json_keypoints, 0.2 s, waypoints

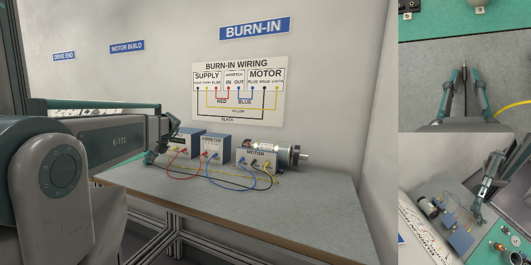R 170 694 23, -42 41 -81, 69 72 0, 25. Base. Camera 238 -257 337, 17 97 -19, 99 -17 0
{"arm": {"points": [220.3, 645.2, 120.5, 154.1, 677.6, 23.2, 185.4, 710.1, 23.1]}, "base": [0.0, 0.0, 0.000]}

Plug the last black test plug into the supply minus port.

{"arm": {"points": [220.7, 645.1, 117.8, 163.2, 686.6, 20.5, 177.2, 701.0, 20.4]}, "base": [-0.3, 0.2, 0.000]}
